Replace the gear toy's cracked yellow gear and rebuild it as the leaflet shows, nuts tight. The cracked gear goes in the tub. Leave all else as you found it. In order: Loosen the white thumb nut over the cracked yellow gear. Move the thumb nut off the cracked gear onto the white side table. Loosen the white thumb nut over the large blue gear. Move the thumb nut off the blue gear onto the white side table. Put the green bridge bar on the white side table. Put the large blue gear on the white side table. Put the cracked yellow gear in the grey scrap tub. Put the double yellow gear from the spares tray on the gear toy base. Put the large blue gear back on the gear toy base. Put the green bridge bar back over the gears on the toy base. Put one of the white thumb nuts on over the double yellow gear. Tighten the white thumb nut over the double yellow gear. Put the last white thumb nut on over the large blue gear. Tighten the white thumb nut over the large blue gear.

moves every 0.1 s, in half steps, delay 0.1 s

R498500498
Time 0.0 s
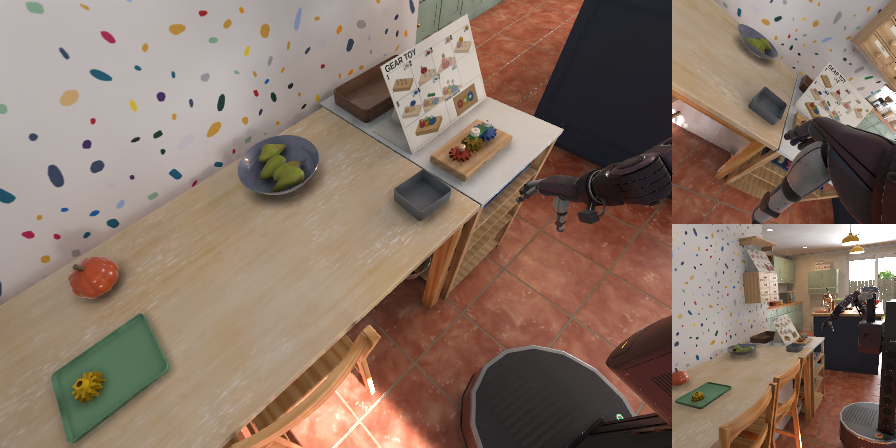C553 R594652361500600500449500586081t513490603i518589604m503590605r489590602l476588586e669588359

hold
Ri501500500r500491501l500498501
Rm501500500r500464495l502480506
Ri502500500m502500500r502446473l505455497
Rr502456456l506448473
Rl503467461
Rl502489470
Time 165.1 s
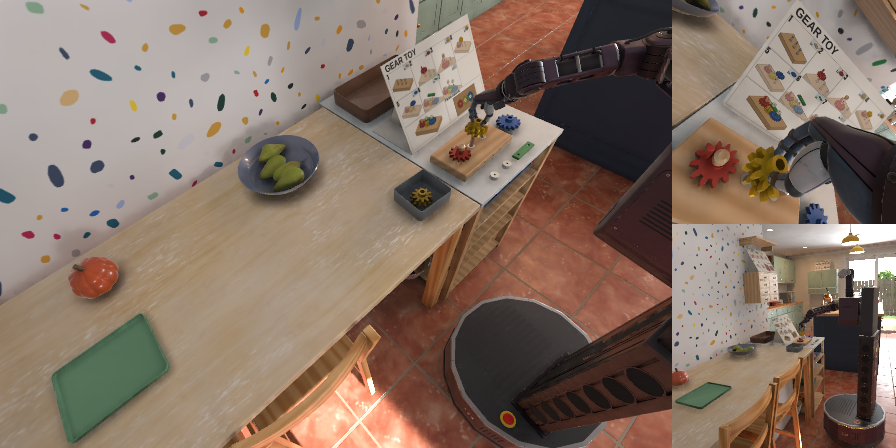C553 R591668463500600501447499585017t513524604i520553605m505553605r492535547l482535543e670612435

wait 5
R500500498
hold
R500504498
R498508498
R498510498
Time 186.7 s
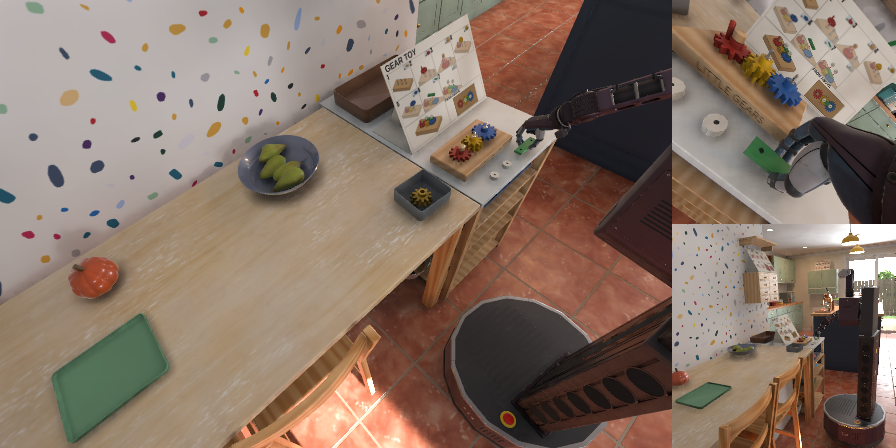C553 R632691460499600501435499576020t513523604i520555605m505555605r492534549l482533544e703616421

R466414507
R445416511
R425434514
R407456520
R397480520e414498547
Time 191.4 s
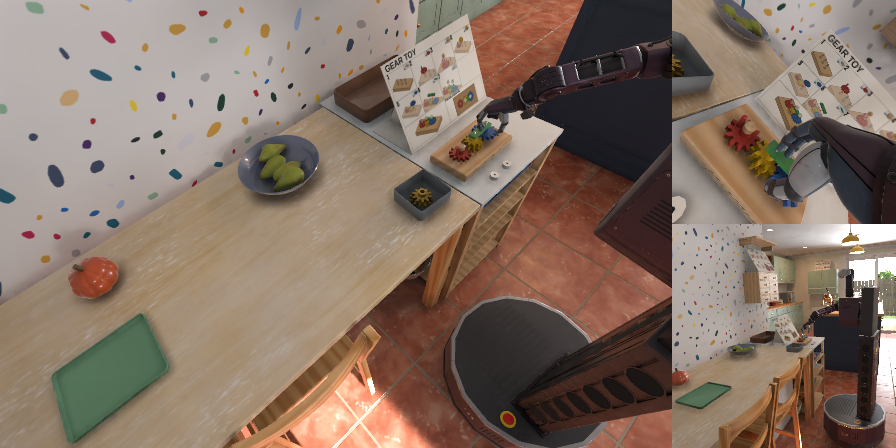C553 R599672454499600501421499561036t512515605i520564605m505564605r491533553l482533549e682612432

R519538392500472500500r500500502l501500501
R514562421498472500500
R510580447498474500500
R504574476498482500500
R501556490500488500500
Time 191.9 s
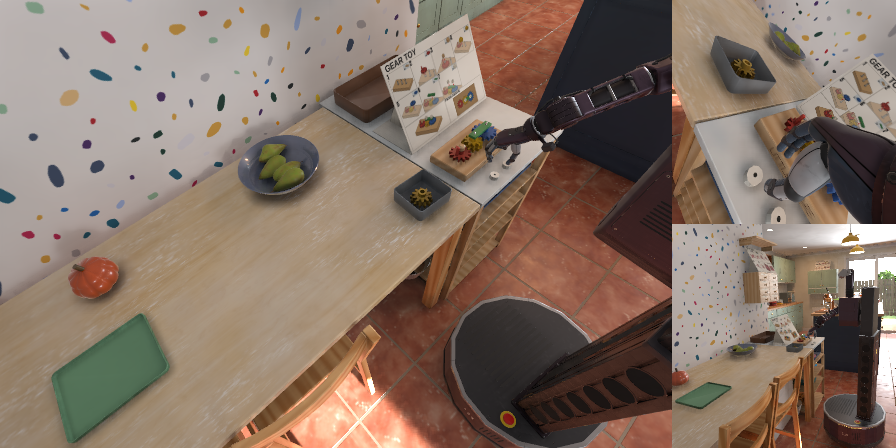C553 R603686434499600501409499542036t512515605i520564605m505564605r492533555l482533550e687618429

R500528496500494500500
hold
hold
hold
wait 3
R498514500t500504500i500498500m500498500
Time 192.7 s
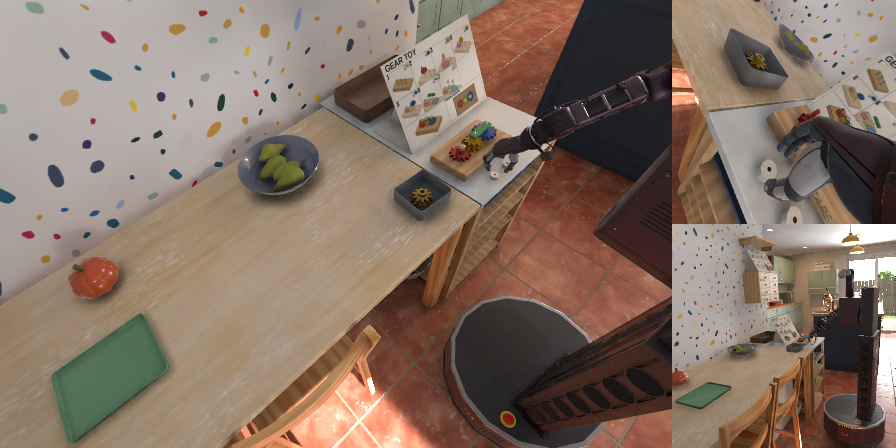C553 R603691433499600500408499539036t512515605i520564605m505564605r492533555l482533550e687621429

R498528500t501508499i500496499m500496499r500501499l500500498
R498534498t500503500i500498500m500499500r500500501l500501500
R498528498t500498500r500500501l500500501
R498518498i500501500l500500501
Ri500501500
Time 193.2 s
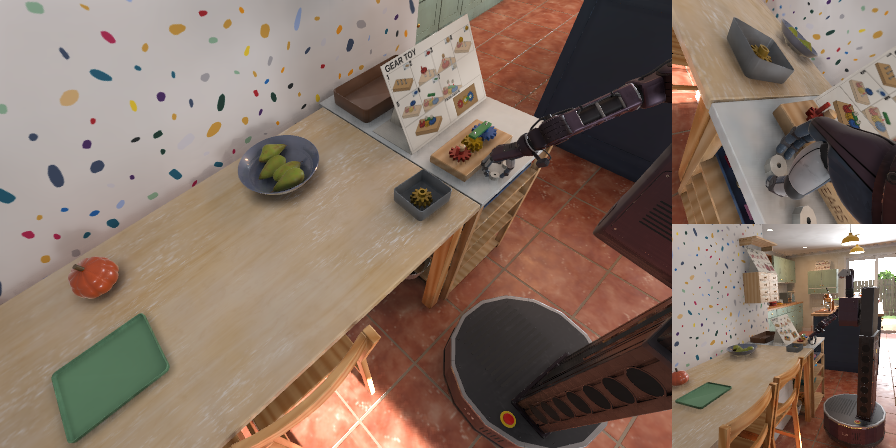C553 R602697433499600500408499539031t513518604i520561605m505562605r492533555l482533550e685624428

hold
Rt500505500i500495500m500495500
Ri500495500
Rt500505500i500495500m500495500
Rt500504500i500495500m500495500
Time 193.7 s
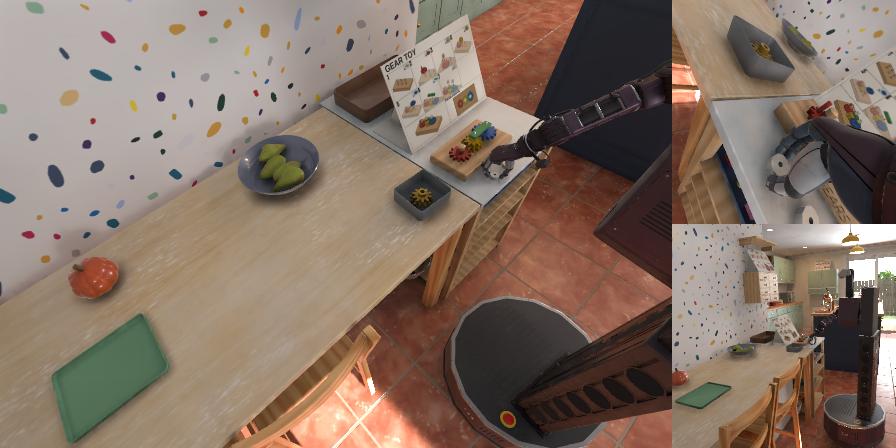C553 R602698434499600500408499539025t513521604i520558605m505558605r492533556l482533550e685625428

Rt500502500i500499500m500499500
Rt501506498i500497499m500498499r500500499l500500499
Rt501511497i499496498m500497498r500500497l501500498
Rt501510497
Ri499494499m500495499l501500498
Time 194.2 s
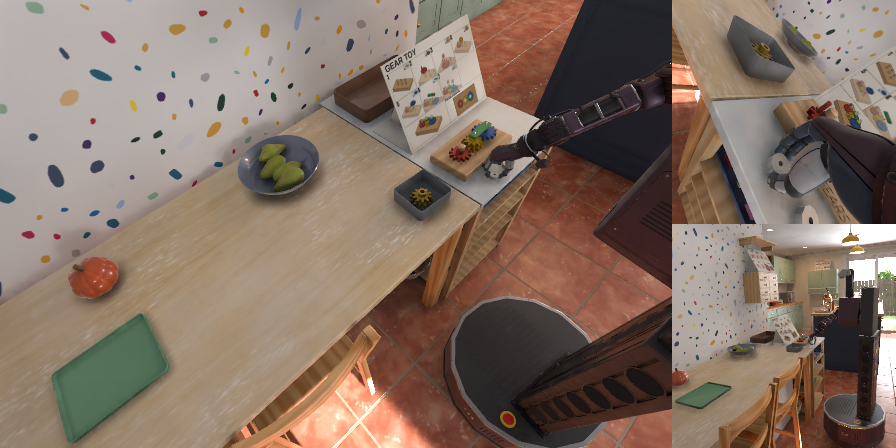C553 R603698434499600500408499539021t513523604i520557605m505556605r492533554l482533549e685625428

Rr500500498l501500498
Rr500500498
Rr500500498l500500498
hold
Rm500496498r500500498l500500498
R500490498500496500500
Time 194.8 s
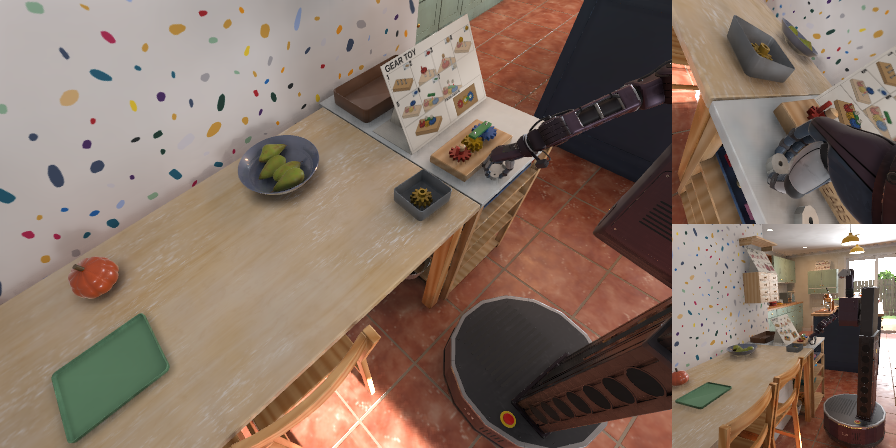C553 R603698434499600500408499539020t513523604i520556605m505555605r492533551l482533546e685625428

R500470498500488500500
R498450502500480500500r500501498l500501499e505454510
R497436506500474500500e499436514
R491426515500470498500e497430514
R488418525500466498500e493426513
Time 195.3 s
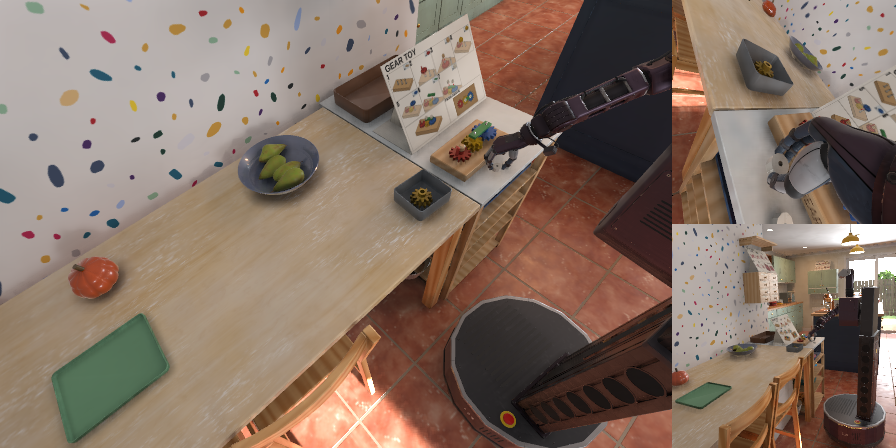C553 R602688435499600500403499525020t513523604i520556605m505555605r492534548l482534544e686617430

R483422540500462498500
R478436554500462500500m500497499r500501499l500501499
R471456565500462500500
R466474575500462500500
R464488579500462500500
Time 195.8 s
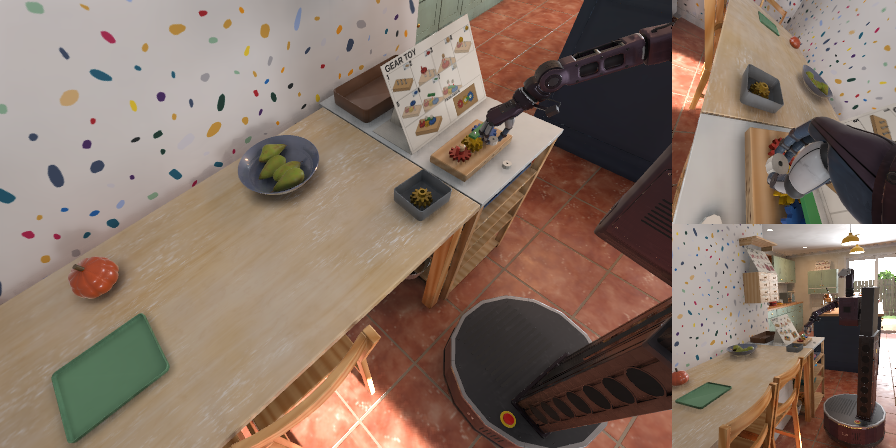C553 R597672448500600500400500493020t513523604i520556605m505555605r492535547l482535543e680603433

R466496579500462500500r499501500
R473506562500468502500
R483518536502476502500
R493522513502484502500
hold
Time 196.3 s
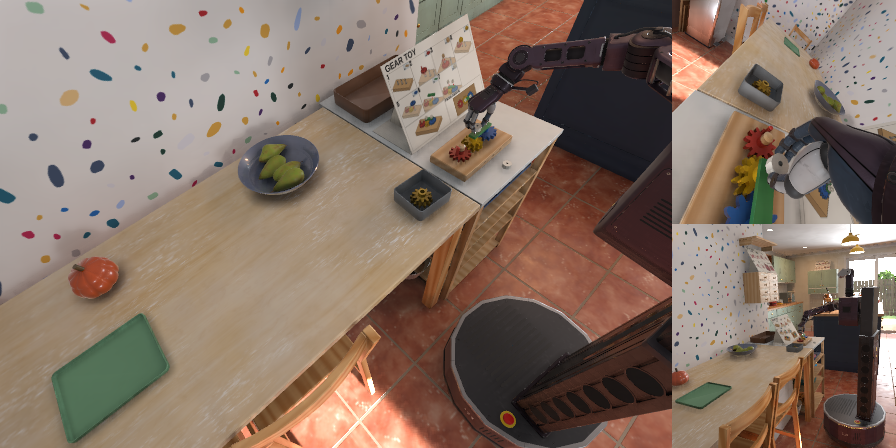C553 R590674463499600499406499466020t513523604i520556605m505555605r491536547l482535543e664612436

hold
hold
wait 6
R498500498
R498502496
R498504496
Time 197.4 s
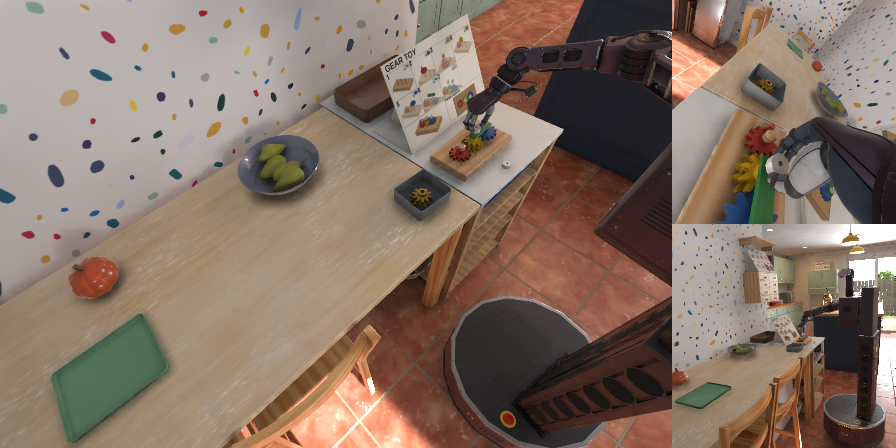C553 R590675463499600500407499464020t513523604i520556605m505555605r491536547l482535543e662613436

hold
R500502498
R500502498
R500504498
R500504498
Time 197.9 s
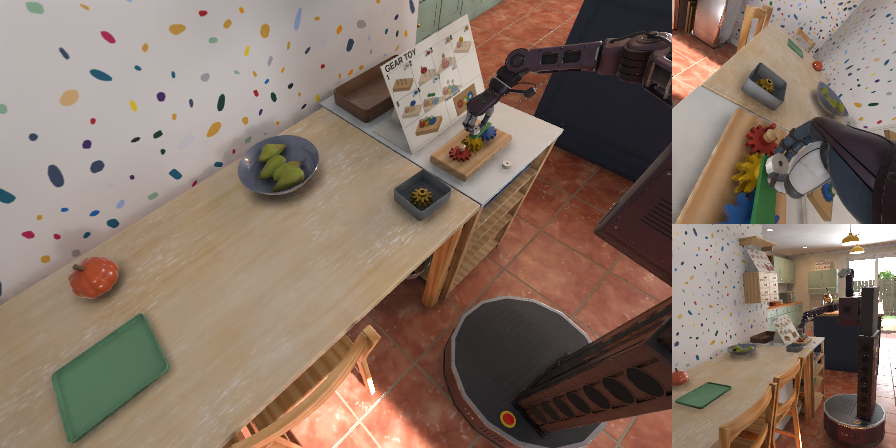C553 R590676463499600500407499464020t513523604i520556605m505555605r491536547l482535543e662614436

R500504498
hold
R500504498
hold
R500498498
hold
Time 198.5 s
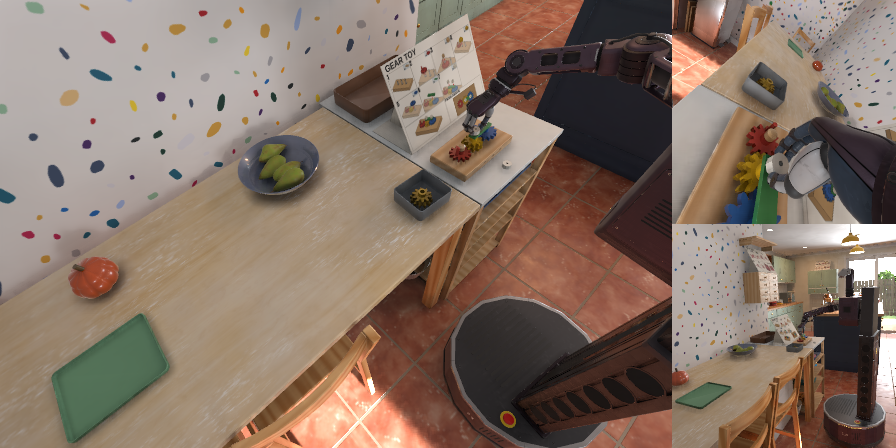C553 R590676463498600500407499464020t513523604i520556605m505555605r491536547l482535543e662614436

hold
hold
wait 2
R500500498500540498500
R500500500502578498500
R500498498502586500500e540452501
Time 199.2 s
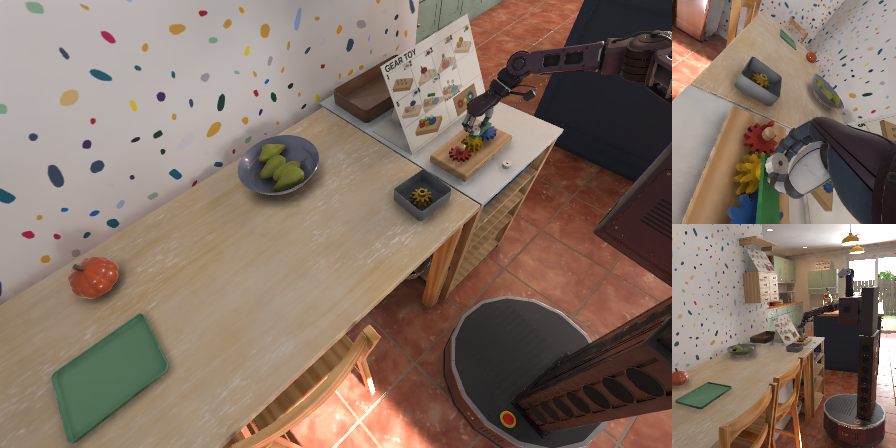C553 R590676463500600500402500481020t513523604i520556605m505555605r491536547l482535543e664613436

R500500498500572502500
R500500498500564502500
R500500496498562500500
R498500496498566500500
R498500498500570500500
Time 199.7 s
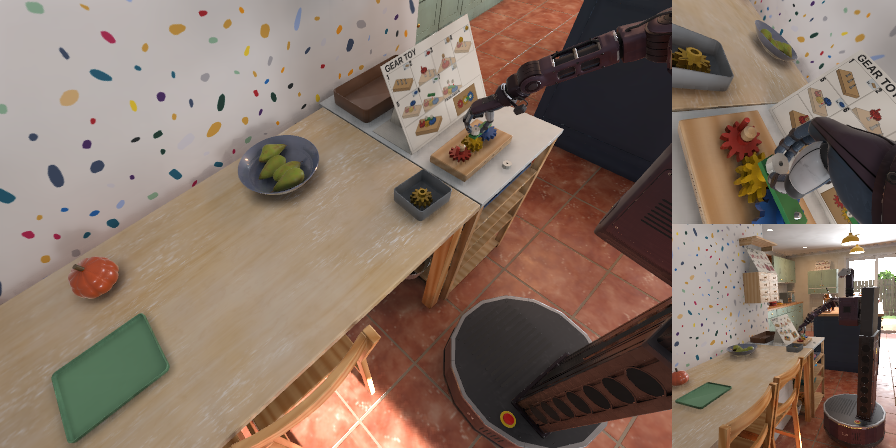C553 R591676463500600500409500541020t512523604i520556605m505555605r491536547l482535543e668602436

R498500498502576500500e502544498
R498500498500590500500
R498500500500604500500
R498500500502610500500e432520504
R498500498500610500500e410490503
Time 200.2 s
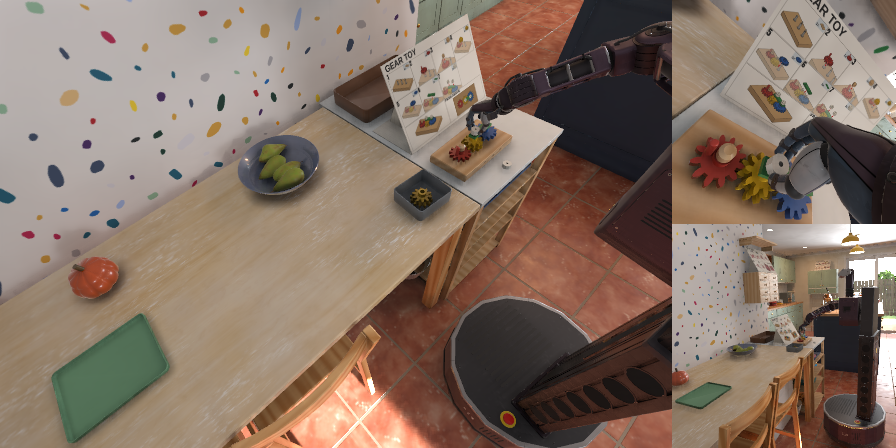C553 R590676463500600500462500592020t512522604i520555605m505555605r491536547l482535543e665609436

R498500498500608500500e394462501
R498500498500608498500e377444492
R500500498500610496500t504510498i499495498
R498498498500594498500e383444469
R498496498500556498500
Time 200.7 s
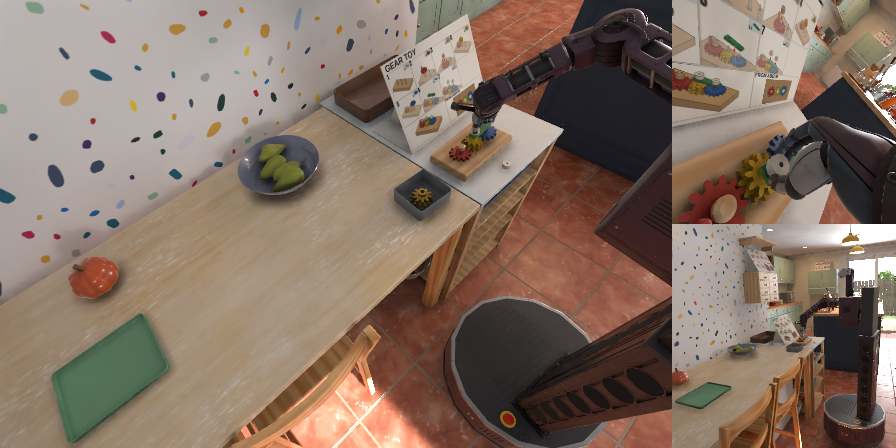C553 R590677463500600500551500586020t511522604i520555605m505555605r491536547l482535543e639600435

Re469484488
hold
R498498498500502500500
hold
Rt505511498
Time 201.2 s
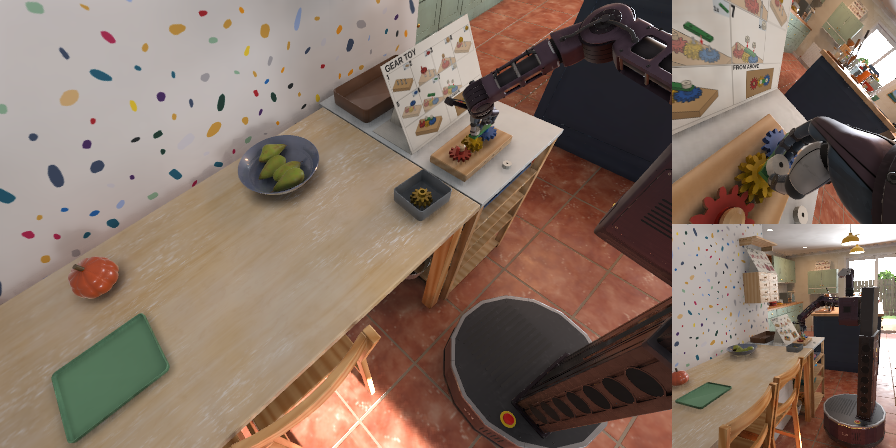C553 R590676463500600501564499577021t511522604i520555605m505555605r491536547l482535543e630596431

Rt504509498i500496499m500498499
Rt502504500i500498500m500499500
R498498498t500499500i500501500m500501500e494492497
R498498498500502500500t500497500i500503500m500503500e492494497
R498498498500500498500t500496500i500504500m500505500e496494496
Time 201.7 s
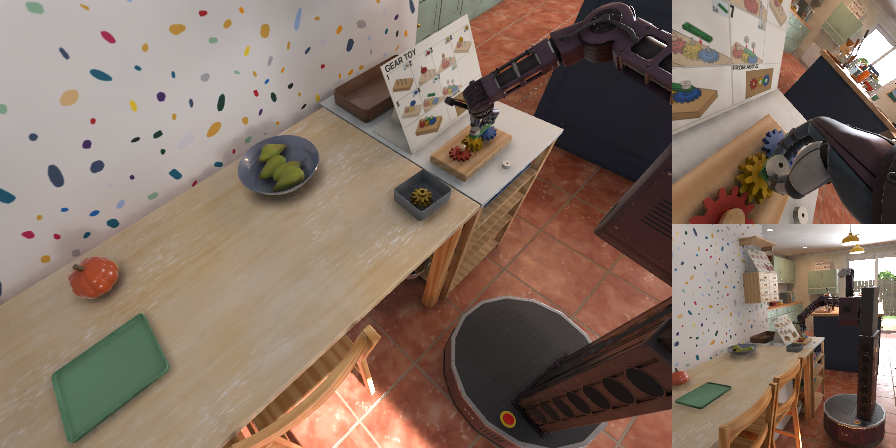C553 R590676463500600501564499577023t511520604i520556605m505556605r491536547l482535543e630595431

R500498498500466498500e518484505
R500498498498420500500m500502500
R502498494498390500500t501499500i500501500m500502500r500499503l500499503e586484523
R502500494498382500500t501500500i500502500e619522528
R498500494500382500500t501500500r501498504l501498503e634544523
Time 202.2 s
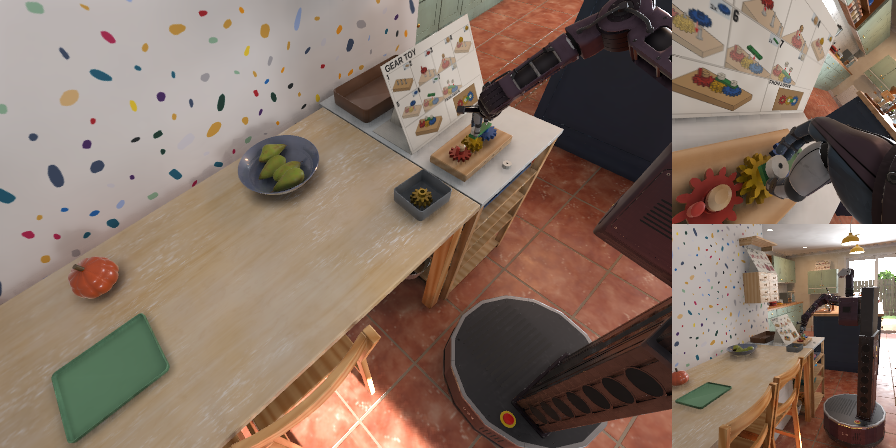C553 R590676463501600500514500599030t511517604i520559605m505560605r491535549l482534544e638591433

R500498498500382502500r500499505l501499504e627548512
R500498498500382502500e602532502
R502498500500384502500l500500503
R500498500502404502500r500500502
R498496500502432504500
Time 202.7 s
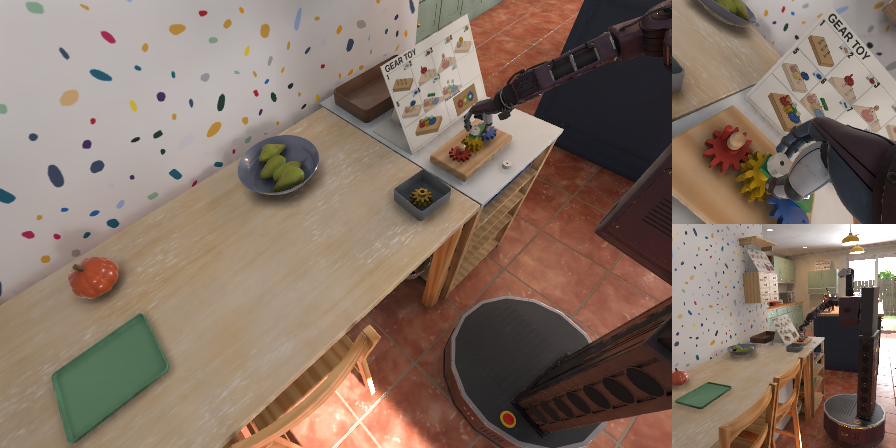C553 R591677462501600500424501565032t512517604i520561605m505561605r491534554l482533549e664598436

R498496498500452502500e490476499
R500496500500458500500e496496500
R500498502500458500500
R498498500500450500500
R500500498500436500500
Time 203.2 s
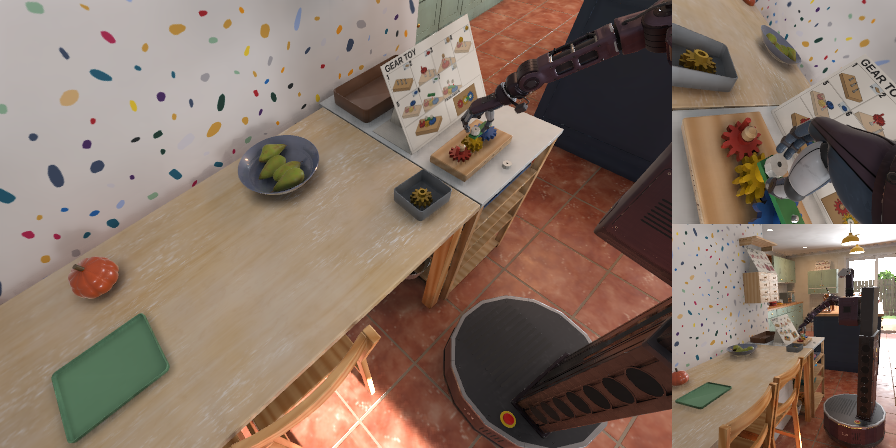C553 R590676463500600500404500527032t512517604i520561605m505561605r492534555l482533550e664596436

R500498496500426500500e508596495
R502498498500414502500
R502500498500400500500
R498498496500408502500t501505500i500496500m500496500e418524501
R496498494500444502500
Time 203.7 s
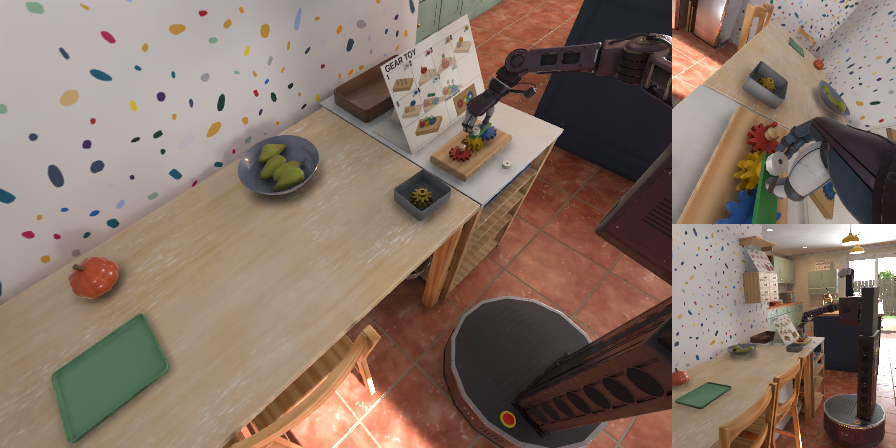C553 R591676463500600499410499456032t512517604i520561605m505561605r492534555l482533550e662615435

Rt500505500m500496500
R500498498502496500500t500503500i500499500m500499500
R500498498502520498500t501512497i499496499m500496498r500500498l500500499
R500500498502564498500t502520493i499491497m500491496l501500498
R500498498502592500500t502521492i499490497m500491496r500500497e580468501
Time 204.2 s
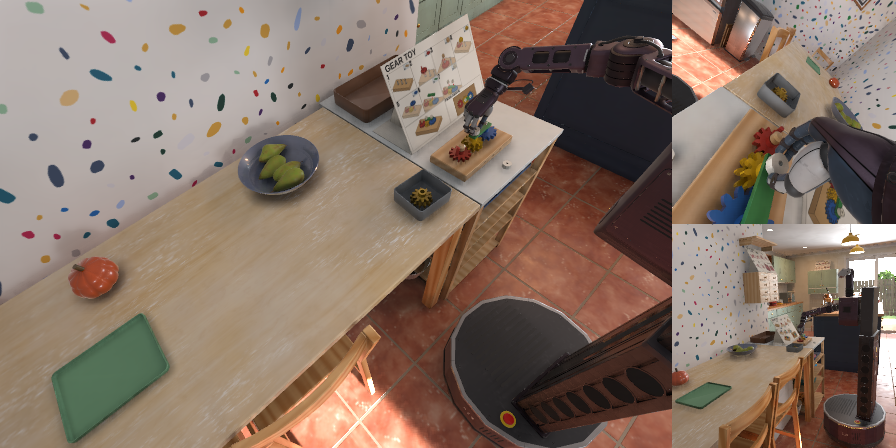C553 R590676463500600500413500451021t512523604i520557605m505556604r492534555l482533549e656616435

R500496498500590502500t502520493i499489497m500491497l501500498
R498496498500580502500t502519494i498490498r500500498l501500498e532444501
R498496498500572502500t502517495m499492498r500500498
R498496498500564502500t502516495i498493498m499494498r500500498l500500498
R498498496498558500500t502513496i499494498m500496499r500500498l500500498e496464500
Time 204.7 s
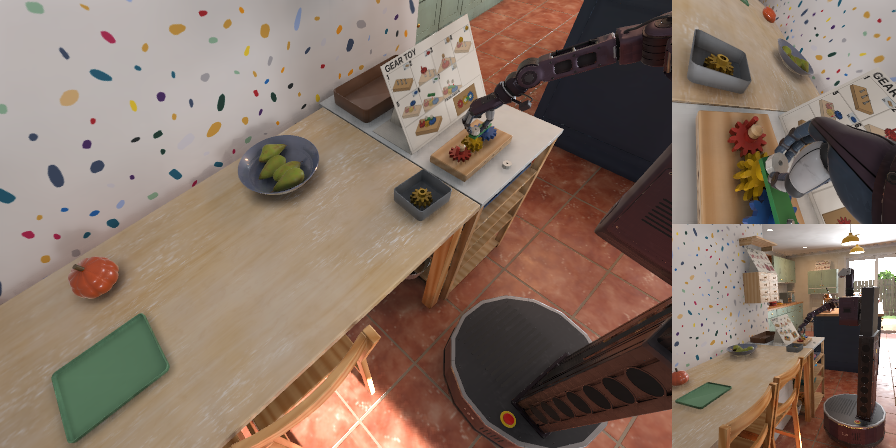C553 R591676463500600501402500521019t512524604i520556605m505555604r492533551l483533546e668604436

R498498496498556500500t502510497i499496499m500498499r500500498
R498498498498558500500t502508498m500498500r500500498l500501498
R498498498500576500500i499497499r500501498
R498498498502598500500e482534501
R498498500502614500500t503508498l500501499
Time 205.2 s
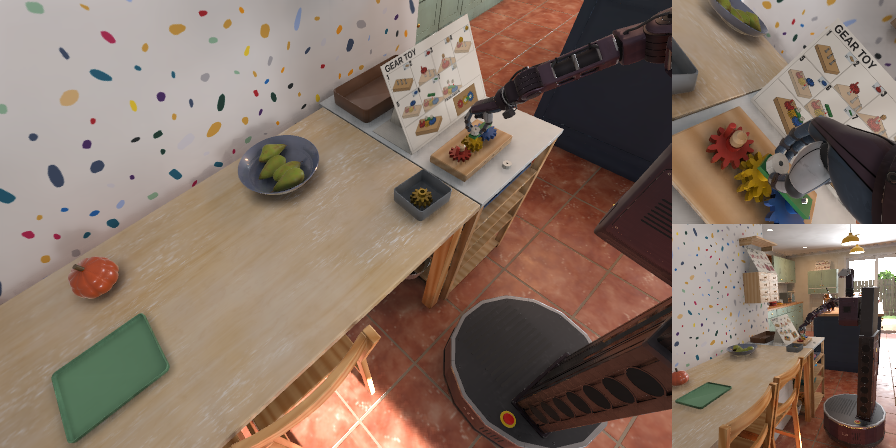C553 R591676463500600500429500570021t512523604i520557605m505556605r492534548l482534544e668602436

R498498500502618500500e430520504
R498500498500618500500e408492502
R498500498500620500500t502511498i499496500r500501499e383466496
R498498498500620498500t503512497i499495499m500496498
R498498500500616496500t502511498m500497499
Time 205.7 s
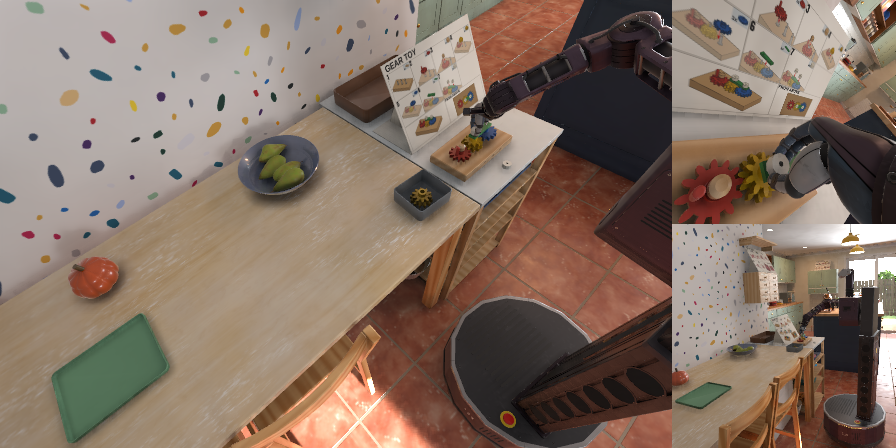C553 R590676463499600500522500598021t512522604i520556605m505555605r492535547l482535543e649603436

R500498500500584498500t502504499i500498499m500499499e399458472
R498496500502542498500t501499500i500501500m500501501r500499501
Rt501497500i500504500m500503500e477484490
R500498498500504498500t501496500i500505500m500504500
Ri500503500e488492495
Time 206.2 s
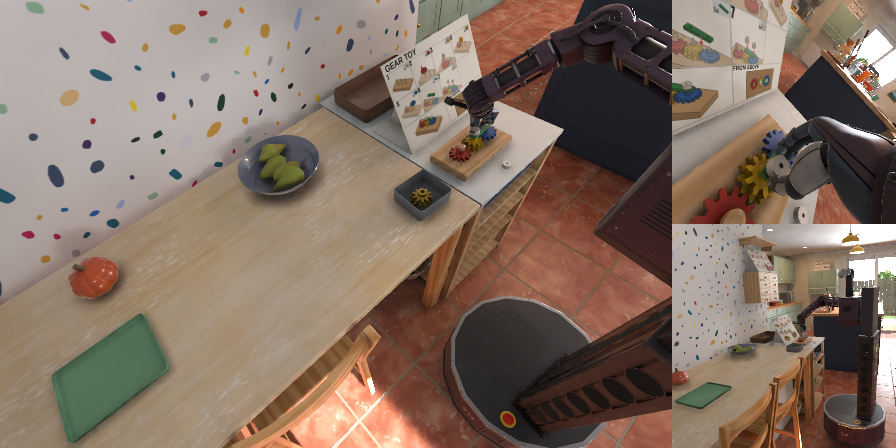C553 R590676463500600501564499577025t511520604i520558605m505557605r492534548l482535543e630596431

Rt501499500
Rt501499500m500502500r500500502l500500502
Ri500501500r500499503l500499503
Rr500499503l501498503
Rm501501500r500500505l500499504
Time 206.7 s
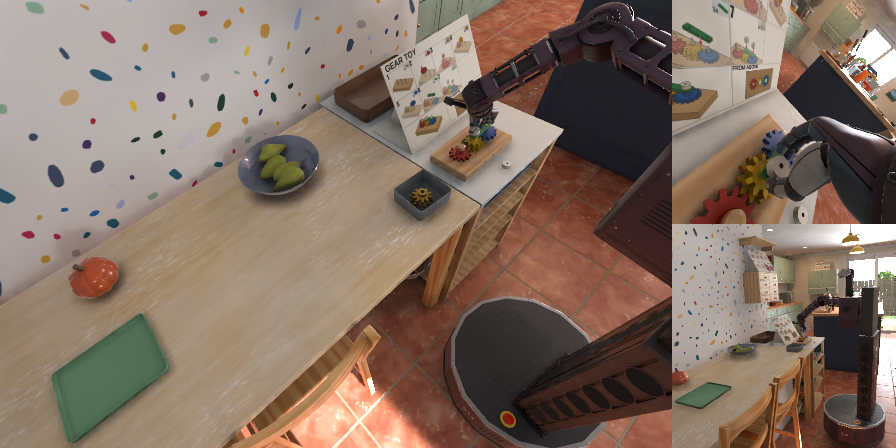C553 R590676463501600501565499576031t512517604i520560605m505561605r492533550l482534545e629595431

R500500496500498500500r500501503
R500498496500464500500i500501500r500501503
R502498498500420500500l500500501
R502498498498390500500r500500502l501499502e586484523
R502500496498382500500e615516527
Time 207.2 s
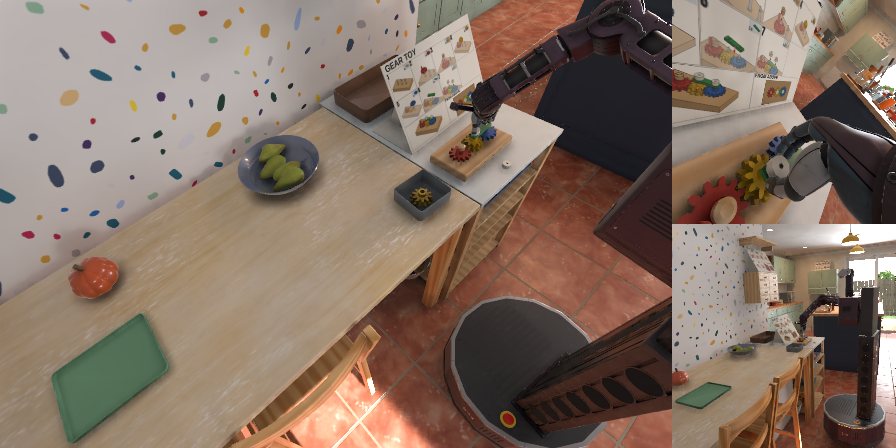C553 R590676463501600501535499594032t512517604i520561605m506562605r492534555l482533549e634592432

R498498496500380502500e632546523
R500498498500382502500e623544512
R502496500502382502500e604530501
R500498498500382502500
R500498498500404502500
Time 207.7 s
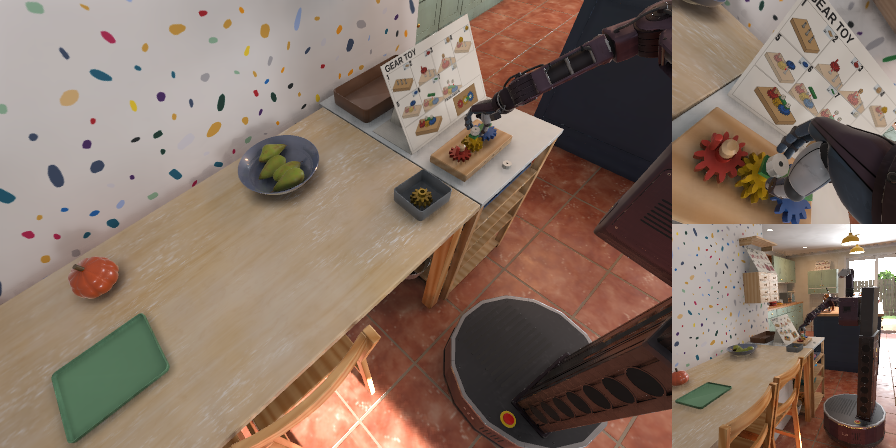C553 R591677463501600500437501578032t512517604i520562605m506562605r492534556l483532550e661599437

R498496500500434504500
R498496500500452502500e486474499
R498496502502458502500
R498498502502460500500
R500500500502456500500e534564501
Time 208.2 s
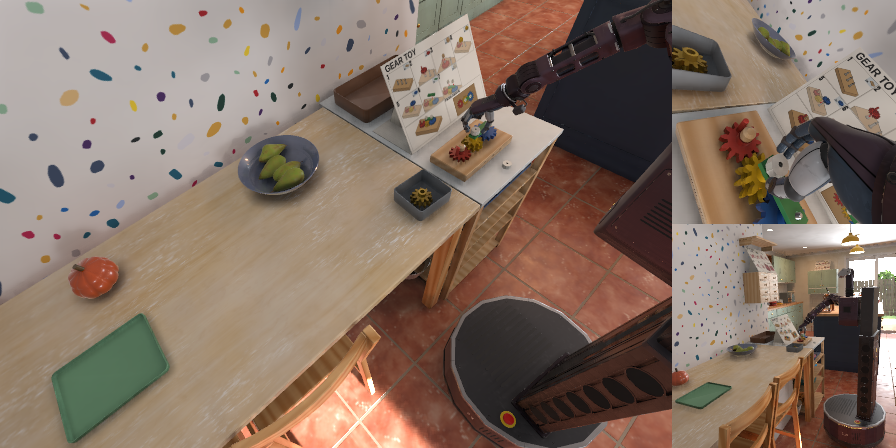C553 R590676463500600501406499534032t512517604i520562605m506562605r492534556l483532550e663593436

R500500496500442500500
R502498498500430500500e518594495
R502498498500420500500
R502500498500406500500
R498498496500400502500t500505500i500497500m500496500
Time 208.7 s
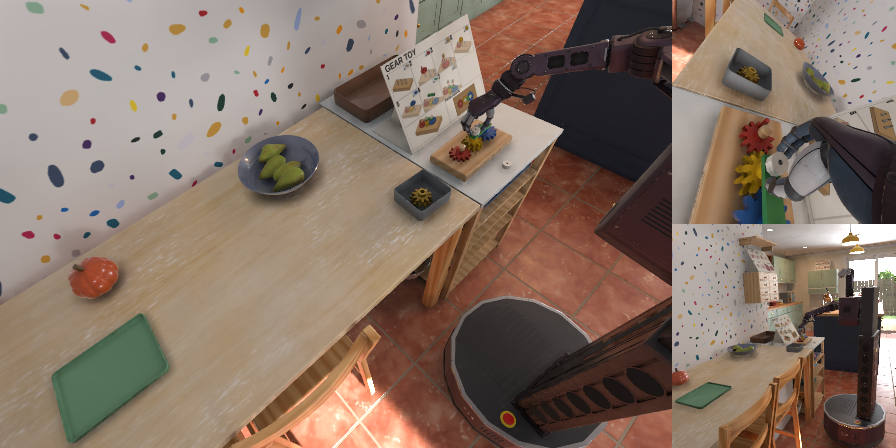C553 R591676463500600500402500479032t512517604i520562605m506562605r492534556l483532550e666611436

R496498496500430502500
Rm500496500
R500498498502492498500t500503500i500497500m500497500
R502498496500508498500t500499500
R500498498500550500500t501501500i500501501m499500500
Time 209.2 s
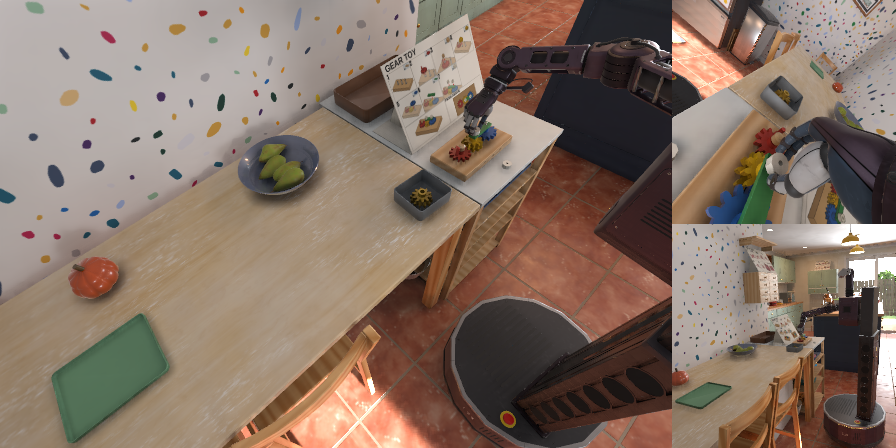C553 R590676463499600500418499442023t512522605i520558605m506557605r492534556l483532550e654616435

R500500500502588500500t501510498i500498500m500496499r500500498l500501499e582474501
R502498498502596500500t502518495i499494498m500493497l500500498
R500496496500584502500t502520493i499491497m500491496r500500497e542450503
R498496496500576502500t503516495m499492497l501500498
R498496496500570502500i499491498m499492498r499500498l501500498
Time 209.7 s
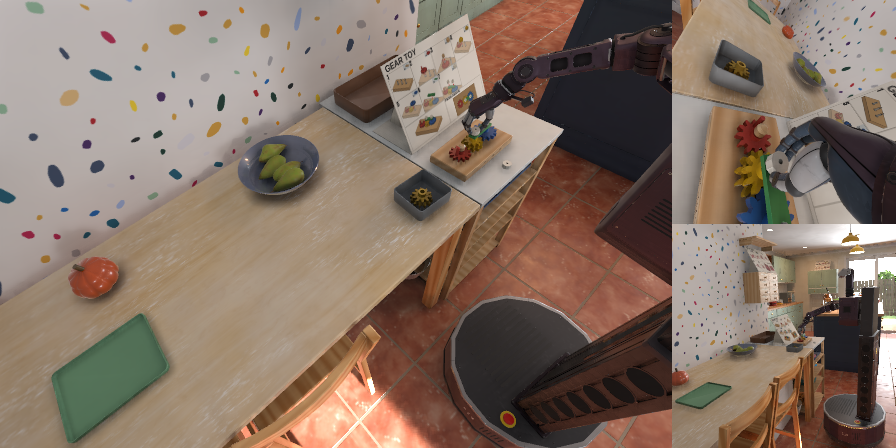C553 R591677463500600500400500506019t511525604i520557605m506555604r492534553l482532548e668610436

R498496494500562502500r499500498e504466502
R498496494500558502500t504515496i499493499m500494498r500500498l500500498
R498496496500562500500t504512497i499495499m500495498r500500498l500500498
R498498496500580500500t505510497i499496499m500496498r500500498
R496498496500600500500t504506498i500498499m500498499r500500498l500500498e486546499
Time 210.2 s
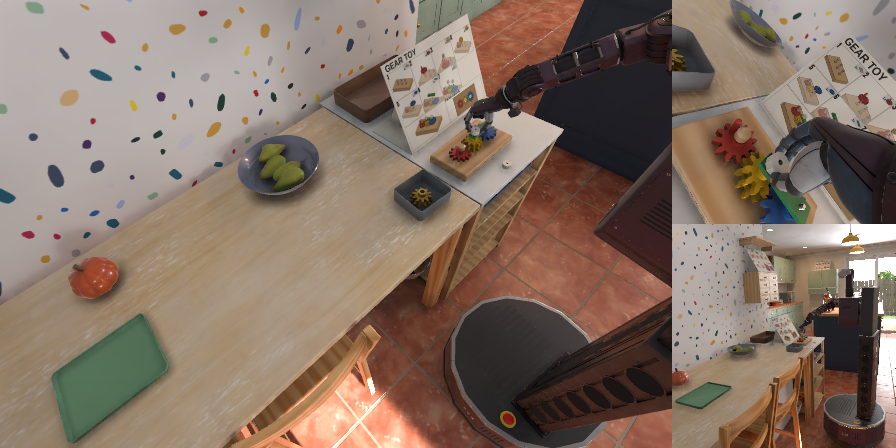C553 R591677463500600500418500557019t511524604i520557605m505555605r492534550l483533545e669603436

R496496498502614502500t504505499r500501498l500501499
R496498498502618500500r500501499e430522504
R496498496500620500500t504510498i499497500m500497499l500501500e398488504
R496498496500620498500t504513497i499496500m500496499r500501499l500501499e382458500
R496498498500620498500e362432485
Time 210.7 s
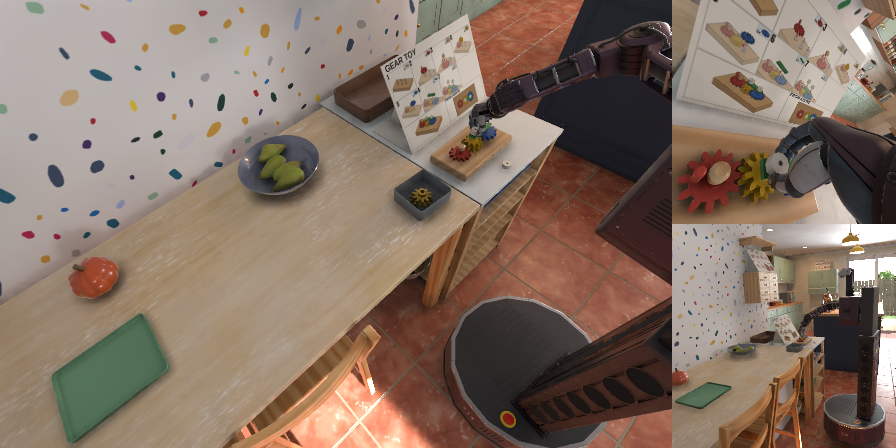C553 R591677463500600500502500600020t511523604i520557605m505555604r492534549l482534544e656609436

R498498500502618496500t504509498m500497499
R496496502502584498500t502504499i500499499m500499499e395450470
R498496500502542498500t500499500i500501500m500501500r500499501l500499501
Rt501497500i500503500m500503500e477484490
R500498500500500498500t502496500i500505500m500504500l500500501
